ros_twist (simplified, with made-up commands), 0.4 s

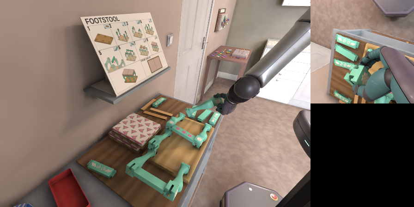R 484 -49 257, 63 -70 -34, -50 -3 -87, 33, tips 16 22 124, 25 70 125, 7 69 125, -10 43 56, -22 42 51. Base. Camera 544 661 659, 30 -78 -55, -93 -36 1

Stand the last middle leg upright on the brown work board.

twist: {linear: {x: 0.021, y: 0.071, z: -0.015}, angular: {x: -0.50, y: 0.15, z: 0.48}}
gripper: {position: 0.018}
thumb: {thumb_x: 0.000, thumb_y: 0.000, thumb_z: 0.000}
index: {index_x: 0.000, index_y: 0.000, index_z: 0.000}
middle: {middle_x: 0.000, middle_y: 0.000, middle_z: 0.000}
ring: {ring_x: 0.000, ring_y: 0.000, ring_z: 0.000}
little: {little_x: 0.000, little_y: 0.000, little_z: 0.000}
cmd_vel: {linear: {x: 0.000, y: 0.000}, angular: {z: 0.000}}
